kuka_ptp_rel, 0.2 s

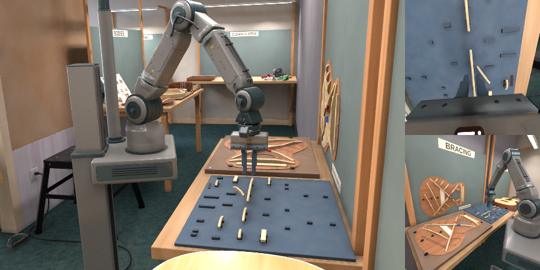R joints 37 29 -10 113 8 39 -124, 388 -323 94, 0 1 -100, -95 31 0, 16. Torso joints 564. Base. Camera 134 -1399 482, 10 97 -24, 99 -11 -3

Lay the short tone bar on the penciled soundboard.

PTP_REL {A1 0.03, A2 2.19, A3 0.53, A4 0.83, A5 0.29, A6 -3.11, A7 0.11}
